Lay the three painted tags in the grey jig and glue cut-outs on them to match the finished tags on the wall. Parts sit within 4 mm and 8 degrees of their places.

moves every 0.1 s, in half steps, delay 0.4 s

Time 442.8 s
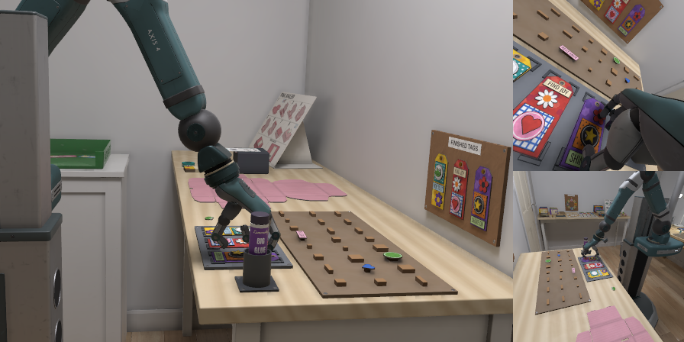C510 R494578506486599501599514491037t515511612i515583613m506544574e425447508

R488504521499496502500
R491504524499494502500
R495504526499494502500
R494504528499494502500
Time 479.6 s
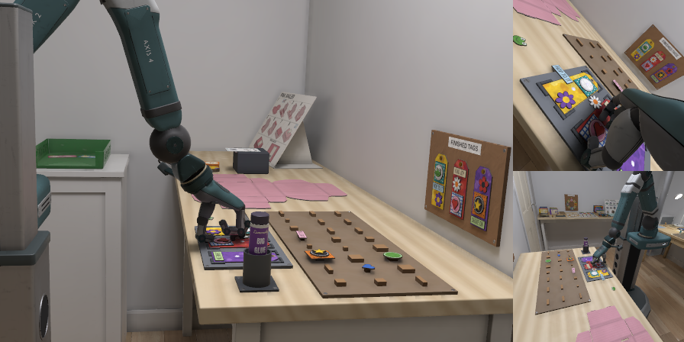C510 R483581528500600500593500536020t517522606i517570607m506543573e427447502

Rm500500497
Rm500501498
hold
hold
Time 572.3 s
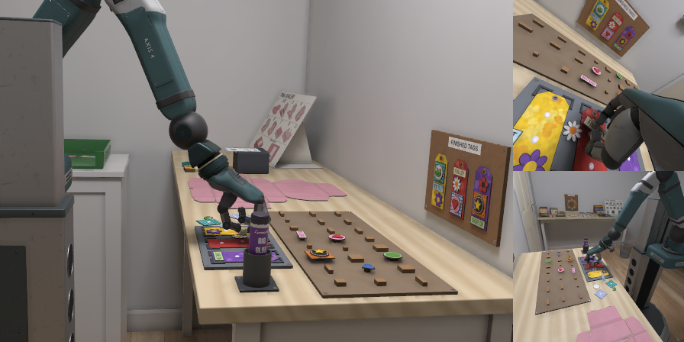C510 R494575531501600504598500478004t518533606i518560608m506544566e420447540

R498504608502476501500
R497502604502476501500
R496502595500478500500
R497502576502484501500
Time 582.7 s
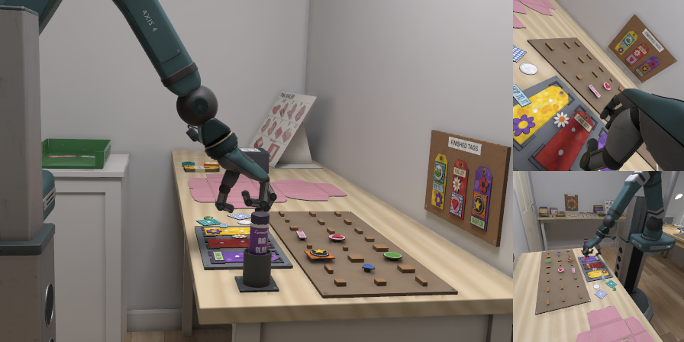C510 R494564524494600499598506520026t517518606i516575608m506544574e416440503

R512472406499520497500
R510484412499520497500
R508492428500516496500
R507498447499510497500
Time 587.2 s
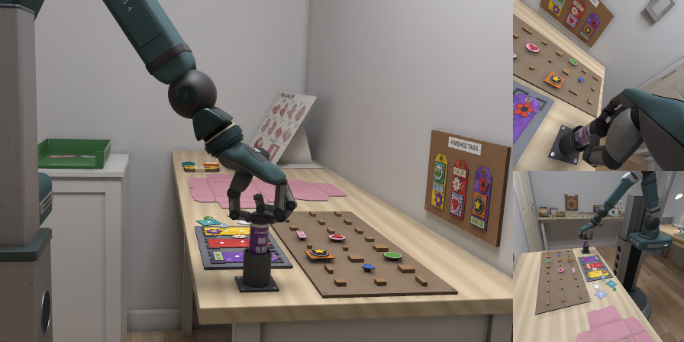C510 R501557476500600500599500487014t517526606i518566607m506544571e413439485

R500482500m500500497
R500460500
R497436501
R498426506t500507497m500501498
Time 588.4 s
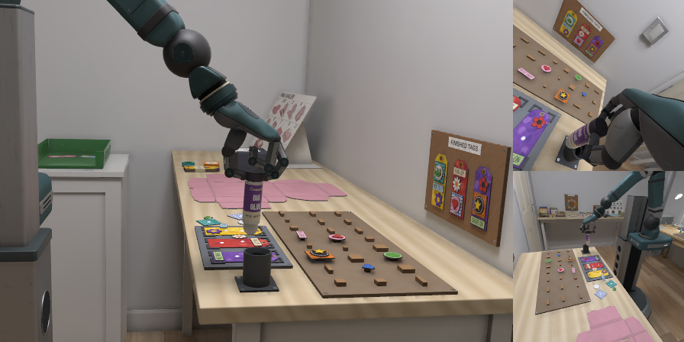C510 R497542488500600500600500496014t518527607i518566608m506545563e399434488

R493518525500494500500
hold
hold
R499498502
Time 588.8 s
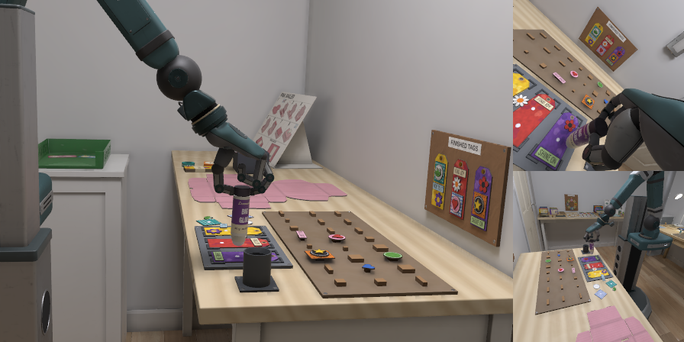C510 R492552502500600500600500509014t518527607i518566608m506545563e403435491

hold
hold
R503512499
R505524498500502500500
R505524498
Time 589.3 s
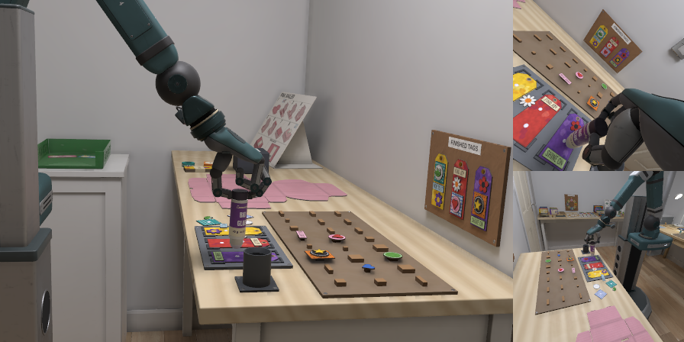C510 R492553504500600500599500511014t518527607i518566608m506545563e404435491

R503516499
R500500500500500500500
R499484502
R498478512500498500500
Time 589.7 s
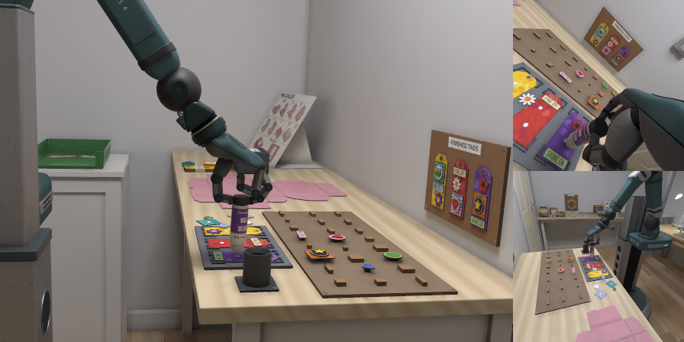C510 R492556504500600500599500510014t518527607i518566608m506545563e407436492

R496480526500494500500
R494488549500488500500
R490496571500482500500
R487500585500478500500
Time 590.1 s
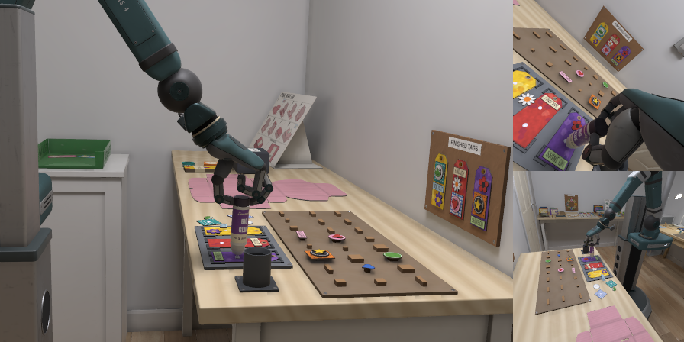C510 R493556504500600500599500510014t518527607i518566608m506545563e407436492

R486500595500476500500
R486500599500476500500
R484500599502476501500
R484500592502480501500
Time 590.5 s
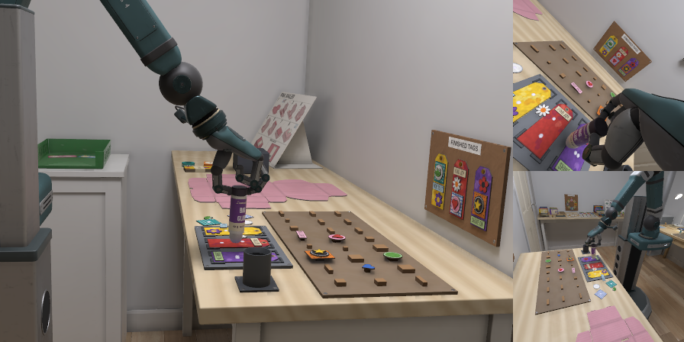C510 R491553516500600500598500521014t518527607i518566608m506545563e405436493

R486502582502482501500
R490510560500486500500
R494518538500492500500
R497520518
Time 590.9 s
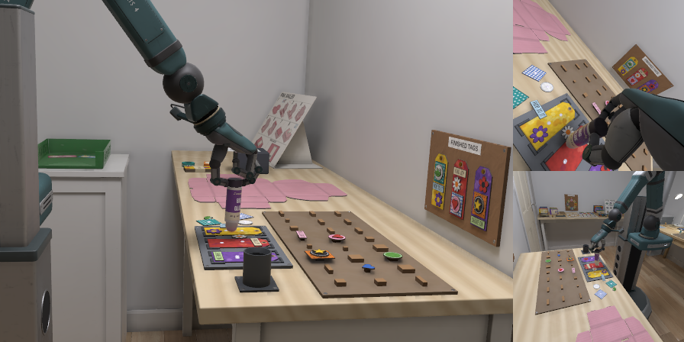C510 R488554536500600500593500538014t518527607i518566608m506545563e406437498

R497516507
R497500503
R499482502
R500474500
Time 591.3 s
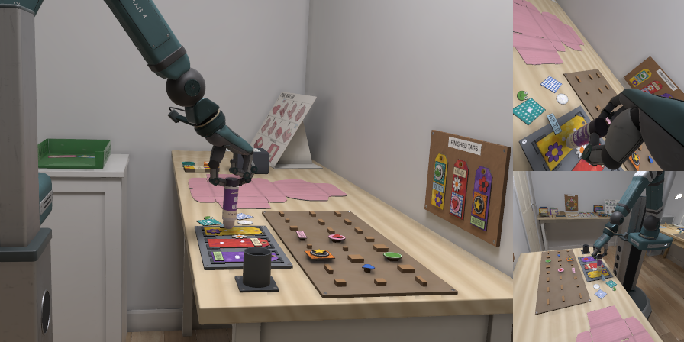C510 R487556547500600500589500546014t518527607i518566608m506545563e409438503

R498476499500500500500
R500486500
hold
R500500500
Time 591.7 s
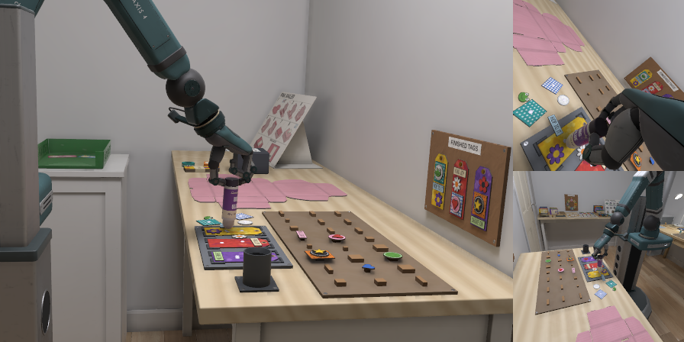C510 R487555547500600500589500546014t518527606i518566608m506545563e409438503

hold
R500498496
R503496482500504500500
R508492462500510500500
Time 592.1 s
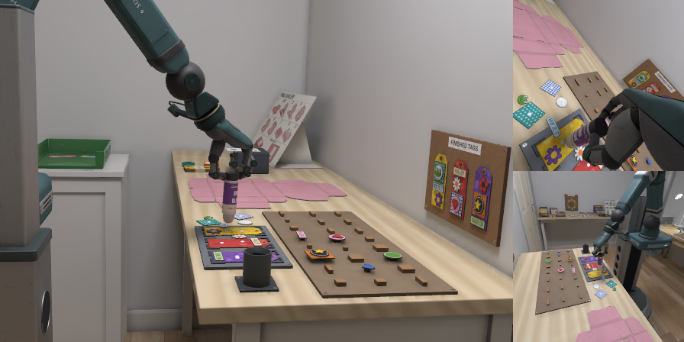C510 R487553547500600500589500546014t518527606i518566608m506545563e407437502

R514484435500516500500
R520478413500520500500
R520478401500524500500
R521478394500526500500
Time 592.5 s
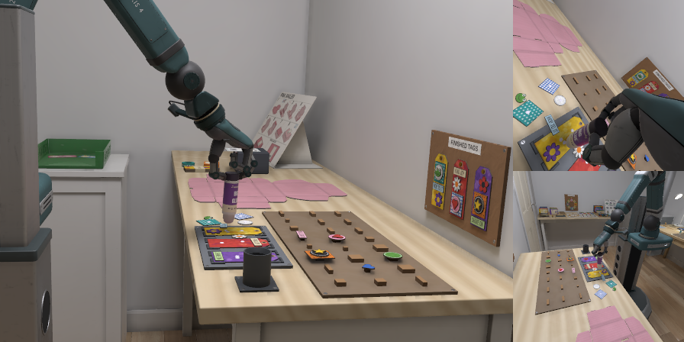C510 R487552544500600500590500544014t518527606i518566608m506545563e407437501

R522476391500526500500
R523476389498526499500
R523476389498526499500
R523478389498526499500
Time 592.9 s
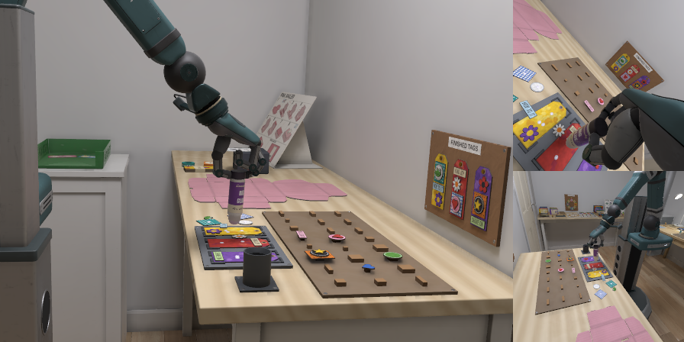C510 R491548526500600500596500529014t518527606i518566608m506545563e403435496

R523478387498526499500
R523482389500526500500
R520490396500524500500
R518500408498520499500
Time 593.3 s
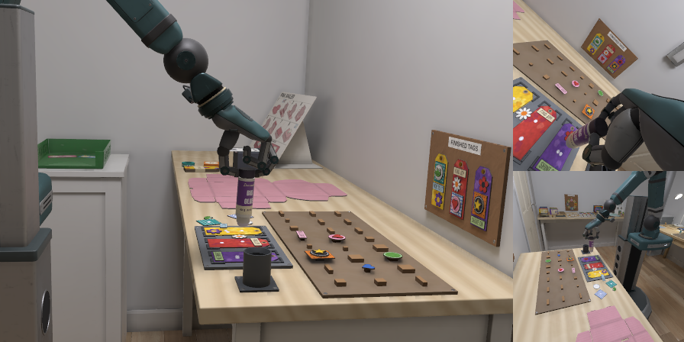C510 R495543504500600500600500509014t518527606i518566608m506545563e399434491

R511524436498514499500
R507546464
R502556484
R500554494
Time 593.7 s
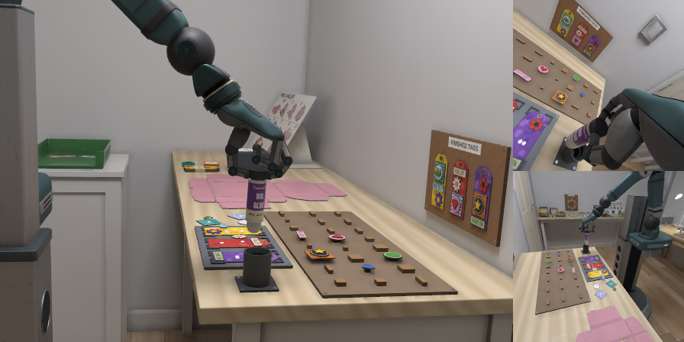C510 R500540483500600501600500491014t518527606i518566608m506545563e400434488

R499542497500500500500
R498532499
R498520499
R500510500t500505498i501493497
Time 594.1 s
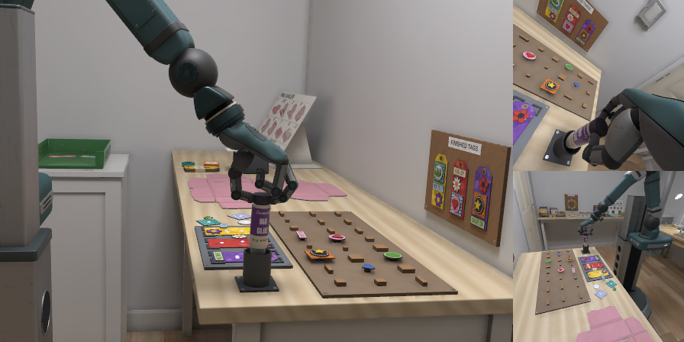C510 R501550476500600500599500486014t518527606i518566608m506545563e407436485

R500504500t500502499i500498499
Rt500499500i500501500
Rt500496501i500503500
Rt499494500i499505500
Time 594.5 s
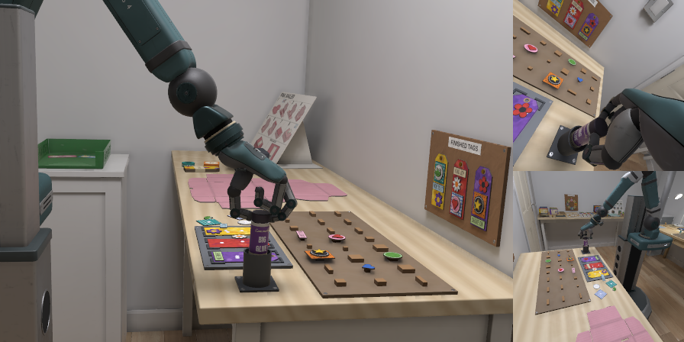C510 R501556476500600500599500486014t518527606i518566608m506545563e413438485

Rt498491501i499509499m500499505
Rt499494500i499507500m500498507
Rt499497500i499504500m500499509
Rt500500499
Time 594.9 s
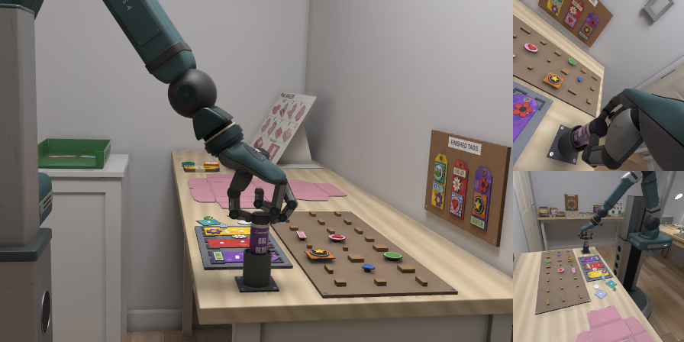C510 R501556476500600500599500486017t518524607i518568608m506545563e413438485

Rm500501504
hold
hold
R500492500m500500501
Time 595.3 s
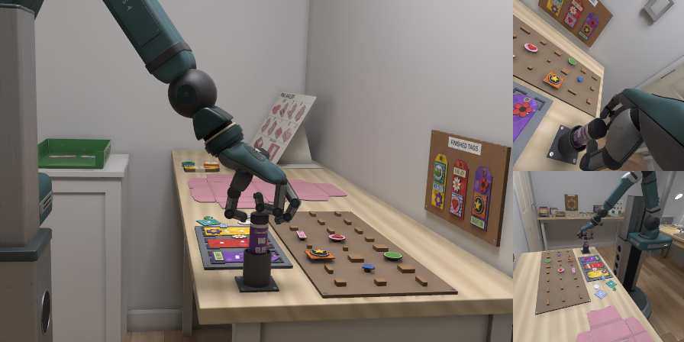C510 R501556476500600500599500486027t516517607i516576608m506543571e413438485

R500480500t499495504i499505504
R501468503
R508462507500498500500
R521474523500492500500
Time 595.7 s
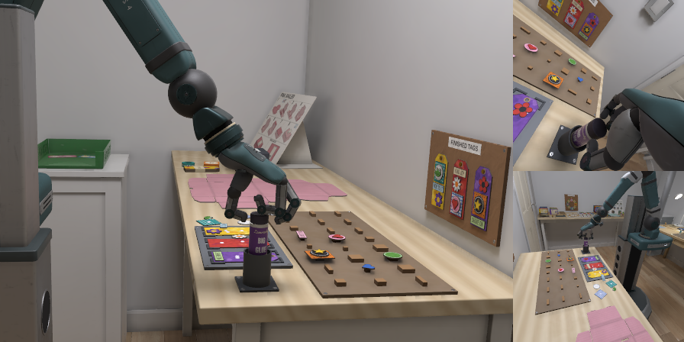C510 R501556476500600500599500486027t516518606i516576608m506544574e413438485

R538490542498486499500
R551506558497482501500
R558520567497482501500
R558536567498482499500
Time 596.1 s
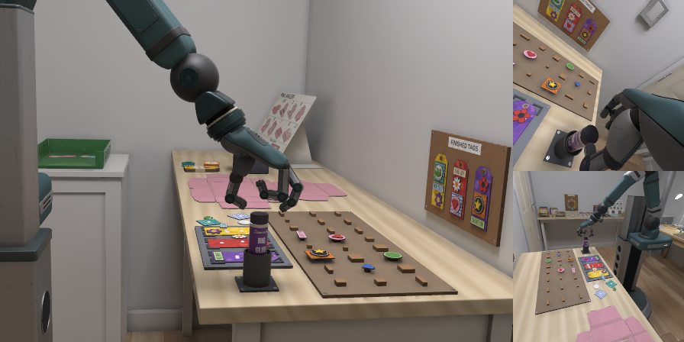C510 R502550477500600500599500487034t515513610i515581612m506544574e409437485

R553548563498484499500
R550558560498486499500
R547564556499486497500
R544562553499488497500
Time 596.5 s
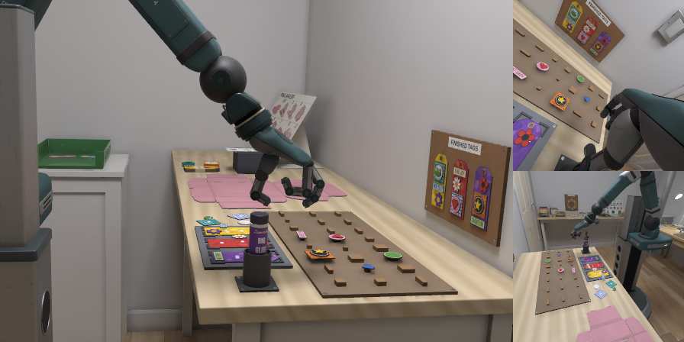C510 R513552489499600498600501500034t515513610i515581612m506544574e417440488

R537556548498490499500
R529542537498492499500
R521528525499494497500
R510514514
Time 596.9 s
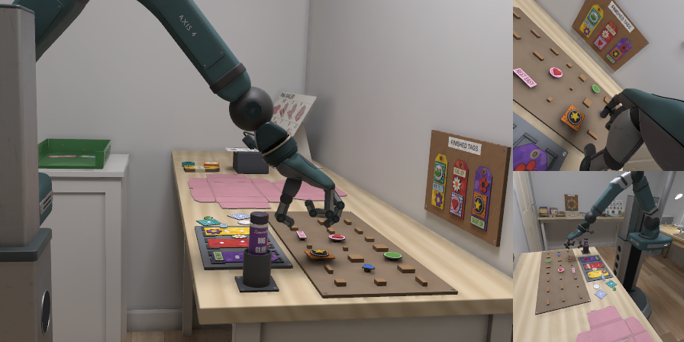C510 R524565501500600496599501511034t515513610i515581612m506544574e432449492

hold
hold
hold
R500516500
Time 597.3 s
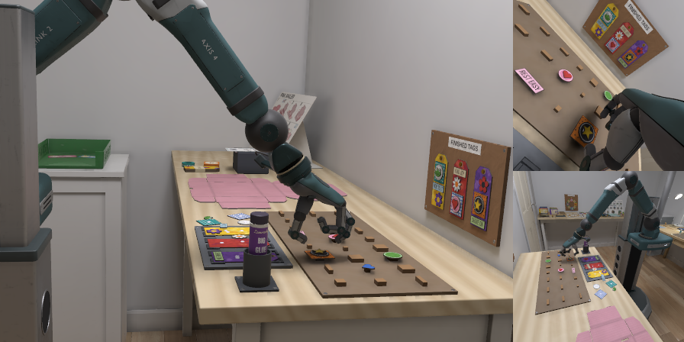C510 R530573508500600495599500517034t515513610i515581612m506544574e441456495

R499530502
R499530502
R500522500
R500514500
R500510500
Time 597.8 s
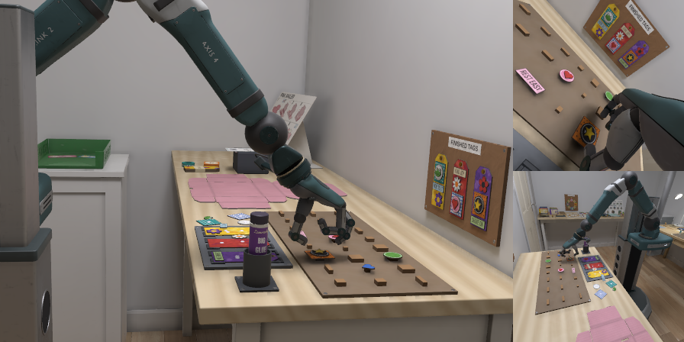C510 R530574508501600495599500517034t515513610i515581612m506544574e442457496

hold
hold
Rt501505496i501496496
hold
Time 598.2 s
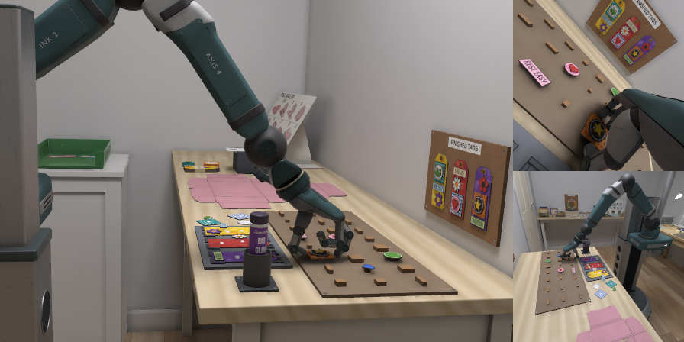C510 R530580509501600495599500517034t515513610i515581612m506544574e444460496

Ri501496497
Rt500504499i500497499
Rt500501499i500499499
Rt500503499i500497499m500500498
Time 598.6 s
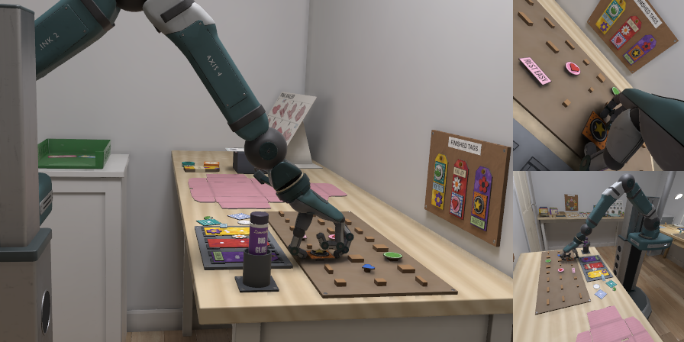C510 R530580509501600495599500517031t516515608i516578609m506544574e445461496

Rm500500497
Rm500500497
Rt500502500m500500497
Rm500500497
Ri500497500m500500497
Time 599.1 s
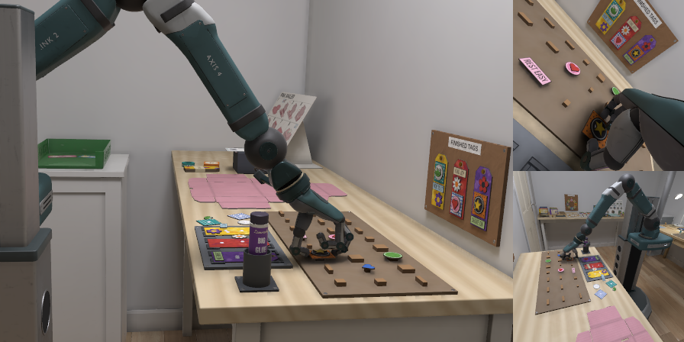C510 R530580509501600495599500517026t516519606i516575607m506544574e445460496

R500500500m500500497
R500494500
R498484499
R492468499
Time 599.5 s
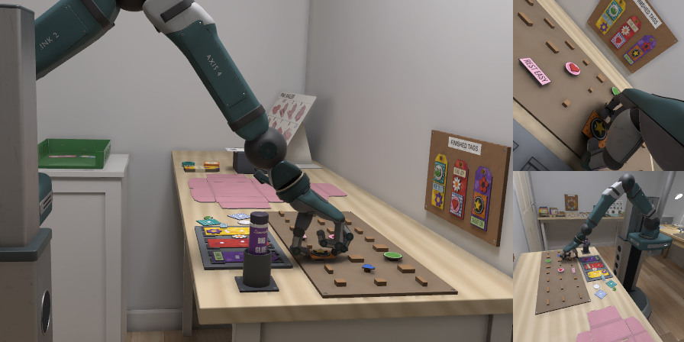C510 R530580509501600495599500517025t516519606i516575607m506544569e445460496

R478460500
R449472498
R420488496502500501500
R403498496
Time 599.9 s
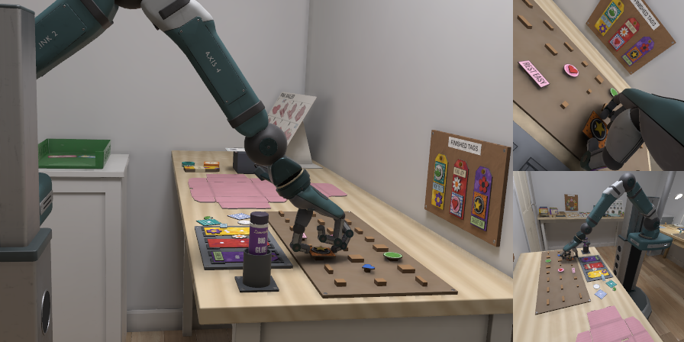C510 R530578508501600495599500517025t516519606i516575608m506544567e444459496

R396502497
R399504496501502503500
R407504497
R426504498502500501500
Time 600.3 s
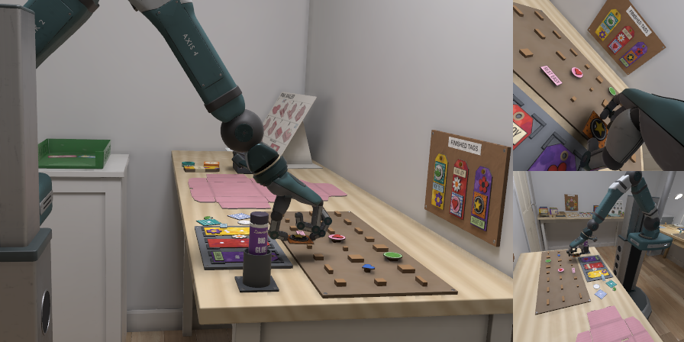C510 R517573508501600496599500517025t516519606i516575608m506544567e436452495

R449504498
R475502499
R491500501
hold
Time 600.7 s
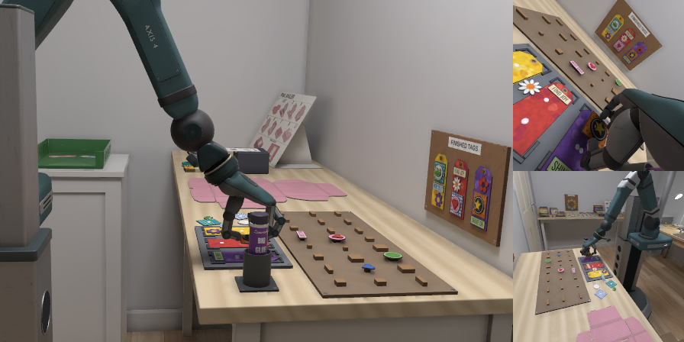C510 R496573507501600497599500516025t516519606i516575608m506544567e425445494

R500500500499500502500
hold
hold
R502514501
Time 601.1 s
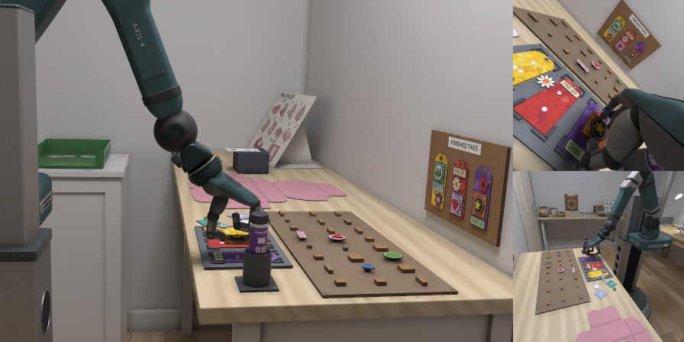C510 R491574507501600498599500516025t516519606i516575608m506544567e422443494

R504526500498498499500
R504526500
R500518500
R498512499
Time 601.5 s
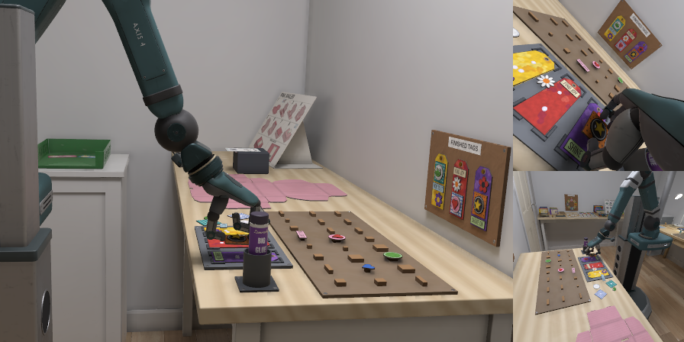C510 R491574507500600497599500517025t516519606i516575608m506544567e422443494

R500510500i500498499
Rt500501500i500499500
Rt500499500i500501500
Rt499497501i500503500
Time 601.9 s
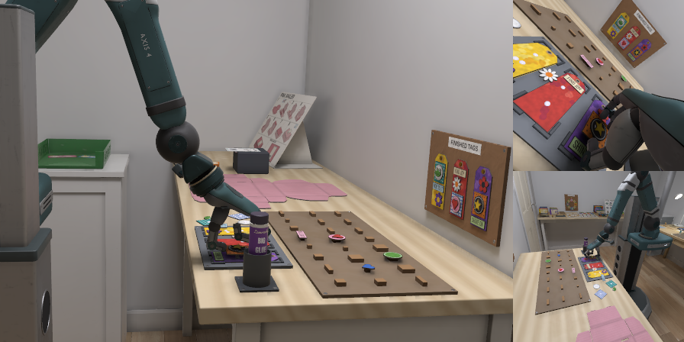C510 R491579507500600497598500517025t516519606i516575608m506544567e427446495

Rt499495503i499505502
Rt499496502m500500503
Rm500500505
Rm500500506
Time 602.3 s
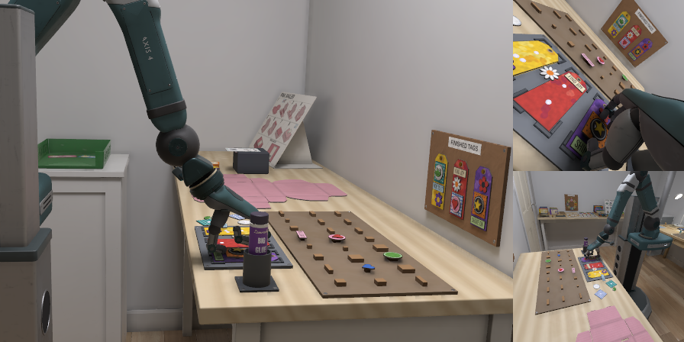C510 R491580507500600497598500517026t516519606i516575608m506544567e428446495

hold
hold
R498492499m500500501
R498484499t501504498i501494498m500500501
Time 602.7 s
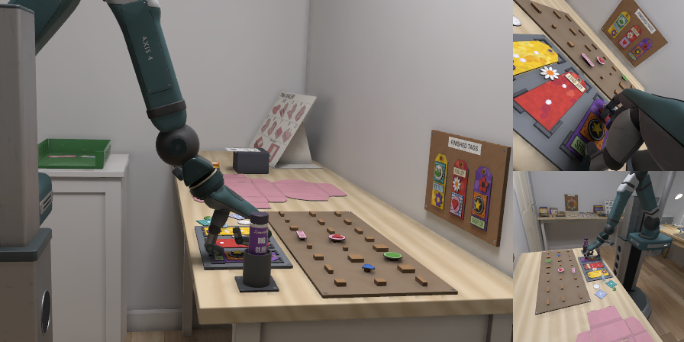C510 R491580507500600497598500517032t515514609i515580610m506544571e428446495

R501474492502504501500t502512498i502488498
R502470484504510501500
R503476480504512500500t501509499i501494499
R503488480504512500500t500500499i500499499
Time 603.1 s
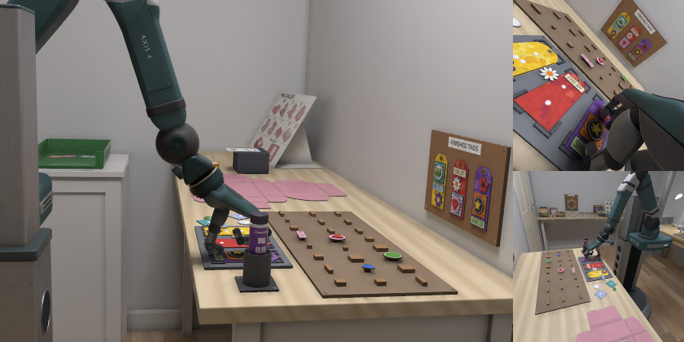C510 R491579507501600497598500517032t515514609i515580610m506544574e427446495

R503496486t499497499i500498499m500500498
Rt500499500i500498500m499500500
Rt500502500m500500501
Rt501504500
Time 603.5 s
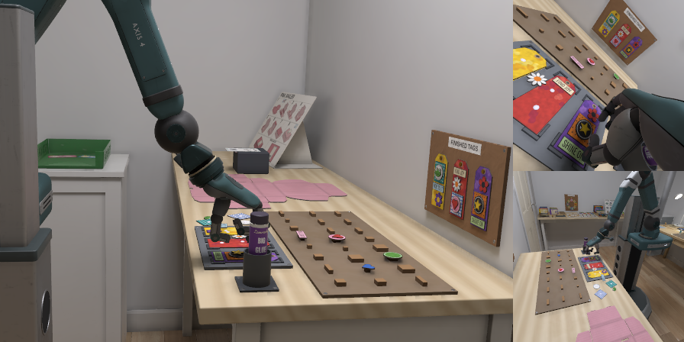C510 R492573504500600499599500511015t517526607i517568608m506544574e422443493

Rt500501500i500498500m500500501 B501500500
Rt500502500i500499500 B507500500
Ri500498500m500500499 B519500500
Rt501500500i500501500m500500499 B533500500
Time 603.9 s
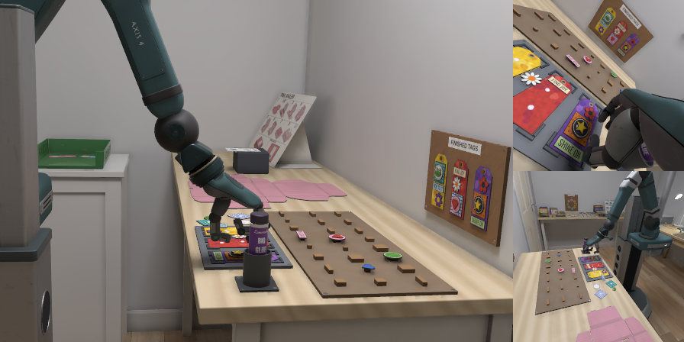C510 R492573502500600500600500509014t517525606i517567608m506543574e422443493

Rt501500500m500501500 B545500500
Ri500501500m500500501 B553500500
B559500499
B561500499
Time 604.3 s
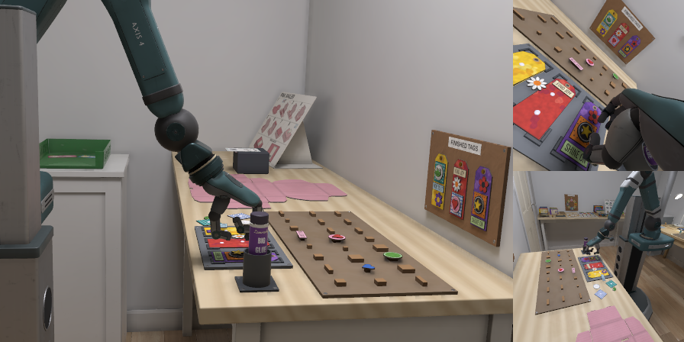C510 R491573507500600500600500509011t517528606i517565608m506543574e422443496

B560500500
B556500500
B549500500
B539500500
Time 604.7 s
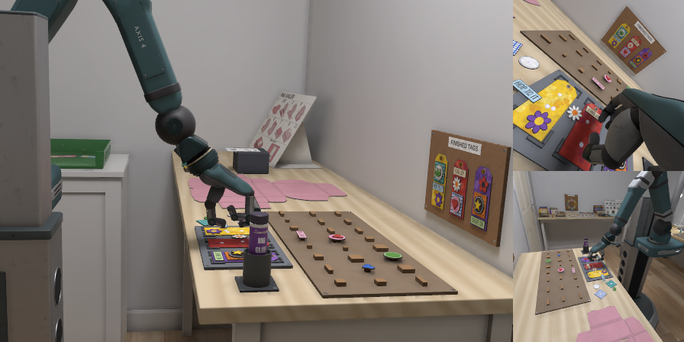C510 R487573531500600500600500509012t518528606i517566608m506544575e418443518

B526500500
B513500500
hold
hold
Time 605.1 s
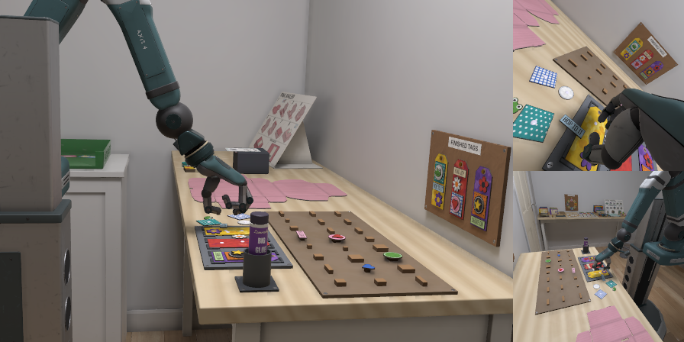C510 R484573554500600500600500509012t518528606i517566608m506543575e414443542

hold
R499500502
hold
hold
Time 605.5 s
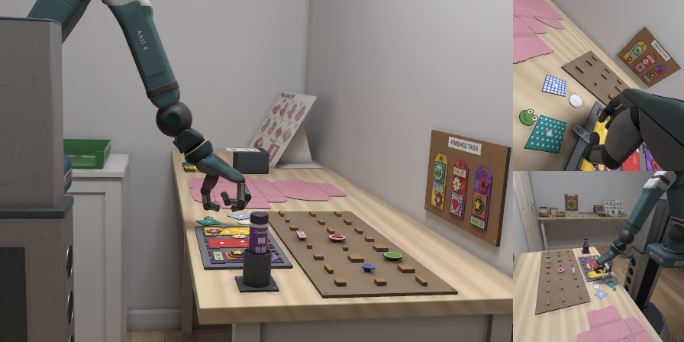C510 R483573559500600500600500509012t518528606i517566608m506543575e413443549

R500510500
R499522502502502501500
R499528502
R498526499502502501500
R498524499
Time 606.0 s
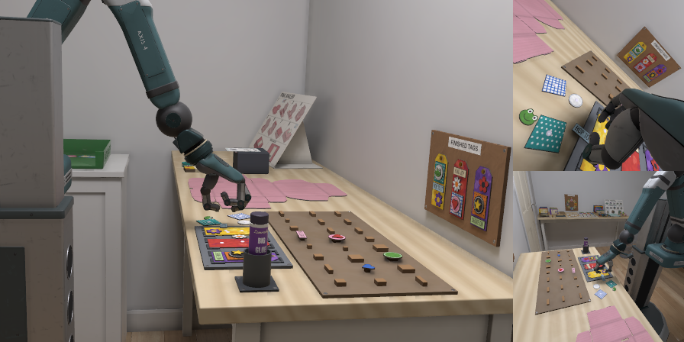C510 R483573559500600500600500509012t518528606i517566608m506543575e413443549

R500520500
R500514500
R500510500
hold
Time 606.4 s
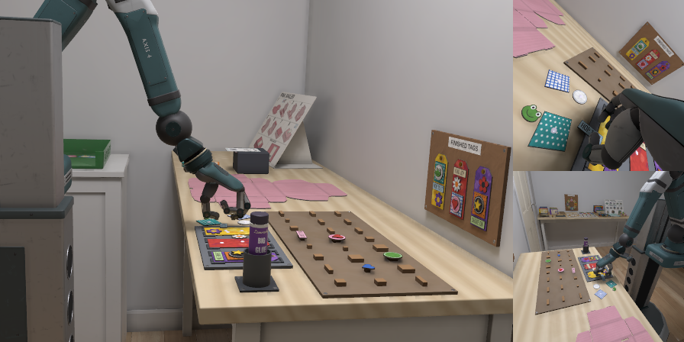C510 R483578559500600501600500507012t518528606i517566608m506543575e418445550

hold
Rt500505500i501496500
hold
Ri500496500
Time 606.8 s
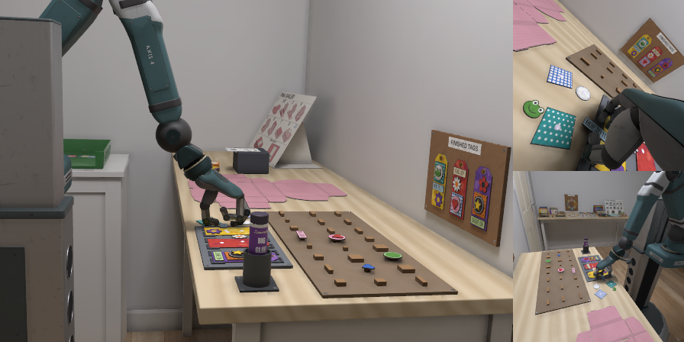C510 R483582559500600501600500507012t518528606i518566607m506543575e421448550

Ri500496501
Rt500501500i500496501
Rt500502500i500496500
Rt500503500i500497500
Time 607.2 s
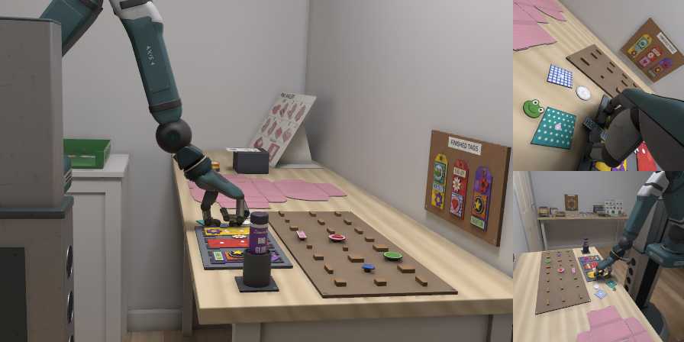C510 R483582559500600501600500507007t518531606i518563607m506543575e421448550

Rt500500499i500499499m500500499
Rt500501498i500497498m500500497
hold
Rt500503499i500497499m500500497
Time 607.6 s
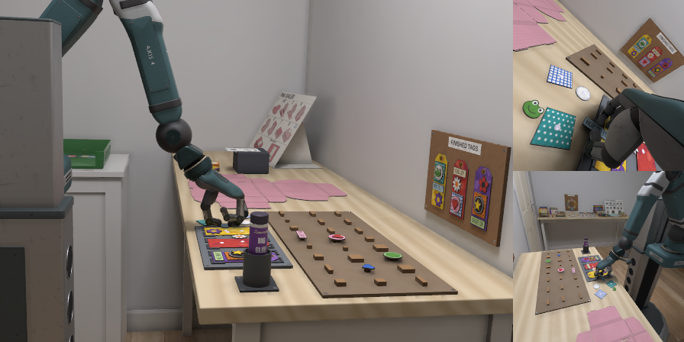C510 R483582559500600501600500507004t518533607i518560608m506543575e421448550

Rm500500497
Rm500500497
R500500500m500500497
R500494500m500500497
